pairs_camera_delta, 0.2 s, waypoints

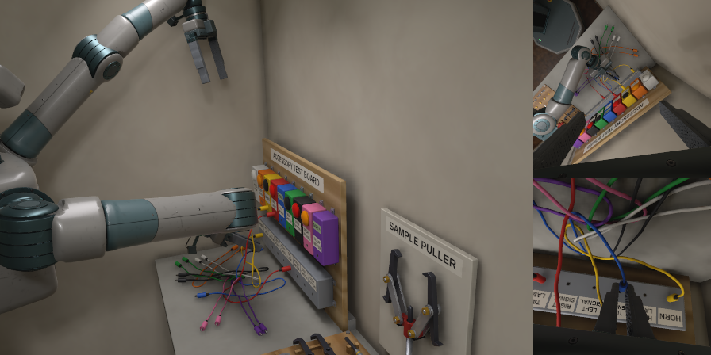R -33 222 1455, 82 40 40, -32 -24 91, 12. L -157 -304 1366, 28 94 21, 28 -29 92, 128. Base. Camera 1572, -6 -96 -28

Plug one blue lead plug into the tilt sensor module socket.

R: position x=+8 y=-1 z=+2 rotation rx=+0.1 ry=+0.7 rz=+0.0 grip=-12 | L: position x=+0 y=+0 z=-1 rotation rx=+0.1 ry=+0.0 rz=+0.0 | base forward=+0 left=+0 turn_left=+0.0
